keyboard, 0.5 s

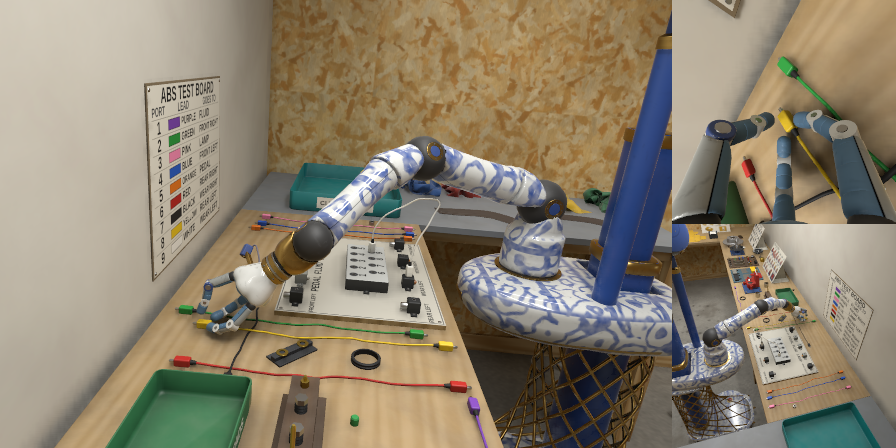R -204 489 854, -74 67 -3, 67 74 3, 27, tips 0 -21 146, 19 10 147, -18 11 146. Base. Camera 516, 2 31 95, 100 -8 0

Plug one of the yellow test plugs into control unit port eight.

> a8 f6 x1
